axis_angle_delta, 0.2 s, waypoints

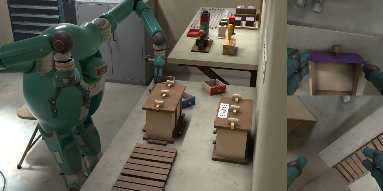R 352 -464 284, 1 0 -100, 42 91 0, 98, tips 0 -58 146, 12 56 147, -12 57 147. L 286 410 28, 0 0 -100, -26 97 0, 84, tips 0 52 146, 12 -49 147, -12 -49 147. Base. Camera 1092 -1368 885, -41 80 -44, 90 45 -2

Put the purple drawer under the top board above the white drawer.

right position: 0.0 0.0 0.0; gripper: 9.8; thumb: 0.0 0.0 0.0; index: 0.0 0.0 0.0; middle: 0.0 0.0 0.0
left position: 0.0 0.0 0.0; gripper: 6.8; thumb: 0.0 -3.5 -0.5; index: 0.0 2.7 -0.3; middle: 0.0 2.7 -0.3
base: 0.0 0.0 0.0
